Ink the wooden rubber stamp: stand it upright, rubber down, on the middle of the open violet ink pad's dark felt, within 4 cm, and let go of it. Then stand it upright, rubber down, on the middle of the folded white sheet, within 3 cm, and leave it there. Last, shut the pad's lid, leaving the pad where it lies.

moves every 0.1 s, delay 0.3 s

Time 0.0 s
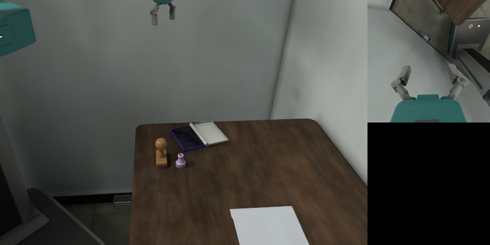C534 R484580508500600500435500424070e463532496

hold
R500500492499501499500
R499500478498503498500
R499499463497505497500
R499499454495507496500
R498499449494508496500
R498499447494508495500
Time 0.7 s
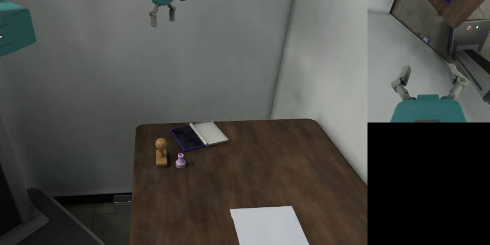C534 R484580504501600498434500425070e462532492

R498498447494507495500
R499498448494507495500
R499498448494508495500
R498497447494508495500
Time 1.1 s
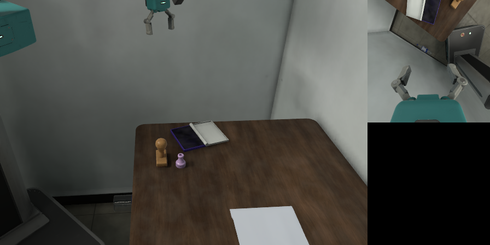C534 R483580480507599490425499434070e457532477

R498497447494507495500
R499497447494507495500
R499497450495507496500
R499498456496505497500
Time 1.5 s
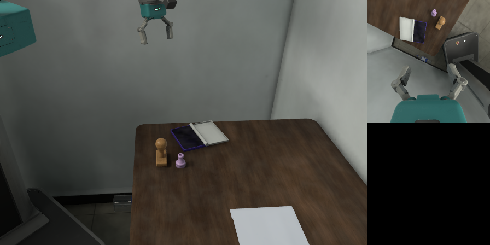C534 R483579457512597481418499443070e453532462

R500498466
R501499476499501500500
R502499487
R501500495499500500500
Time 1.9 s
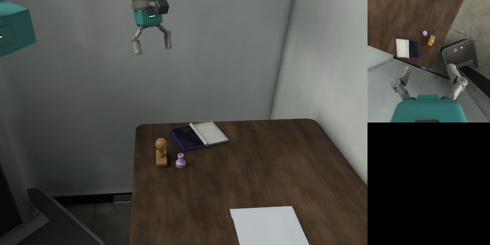C534 R482578437515595474414500450070e450532447

hold
hold
hold
R500501500
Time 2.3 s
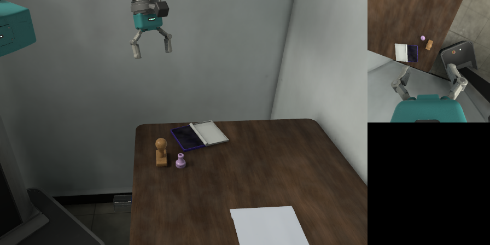C534 R482578432515595473413500450070e450531442

R500505500e500505500
R500510500e500510500
R500514500e500514500
R500518500e501518500
R500522500e501520500
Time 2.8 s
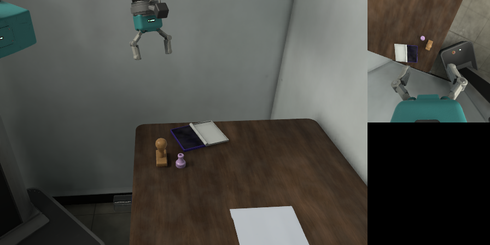C534 R482579432515595473413500450070e450532442

R500527500e501522499
R500529500e502523498
R500529500e501522499
R500529501e501522500
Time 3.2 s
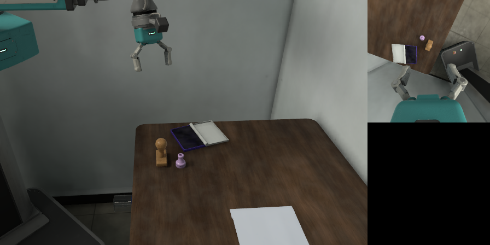C534 R482586432515595473413500450070e450540442

R500528500e501522500
R500528500e500522500
R500527500e500522500
R500527500e500522500
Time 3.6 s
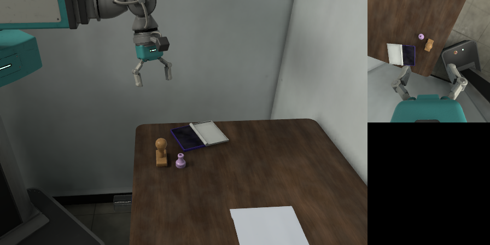C534 R482598432514596474413500450070e450550442

R500528500e501522500
R500527500e501522500
R500529500e501522499
R500529500e501522499
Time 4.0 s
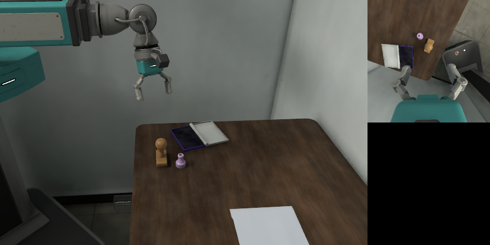C534 R482606432515595474413500450070e450560442

R500528500e501522500
R500527500e500522500
R500528500e500522500
R500528500e500522500
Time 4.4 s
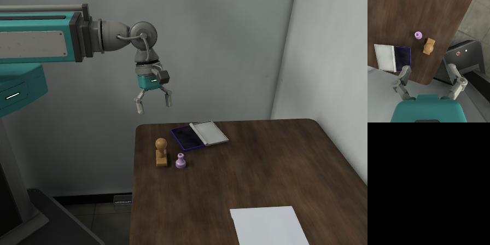C534 R482618432514596474413500450070e450570442

R500528500e501522500
R500528500e500522500
R500528500e500522500
R500527500e500522500
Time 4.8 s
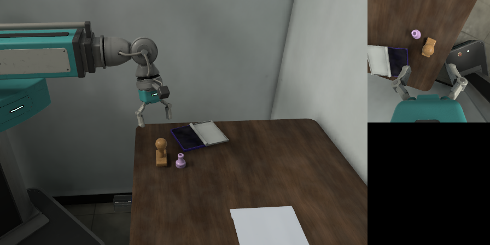C534 R482628432515595474413500450070e450580442

R500525500e500522501
R500521500e499521501
R500514500e499515501
R500507500e500507500
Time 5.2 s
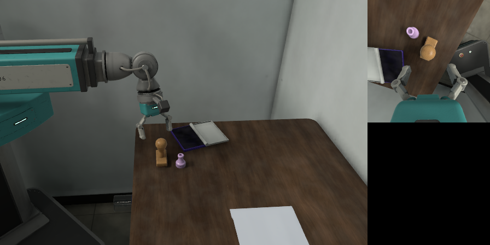C534 R482636432515595474413500450070e450590442

hold
hold
hold
hold
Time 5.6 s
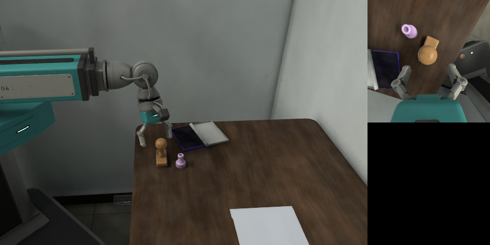C534 R482643432515595473413500450070e450596443

R503500495
R506500491
R508500488
R509500488500500500480
R507500489
R504500493
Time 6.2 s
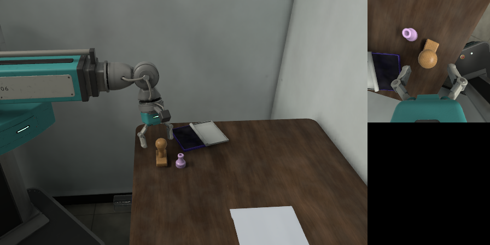C534 R483643430515595473413500450070e451596441

R502499497
hold
R500500500500500500460
R500500500500500500460
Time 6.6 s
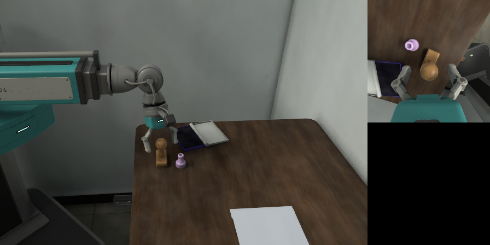C534 R486643426515595473413500450070e454597437

hold
hold
hold
hold
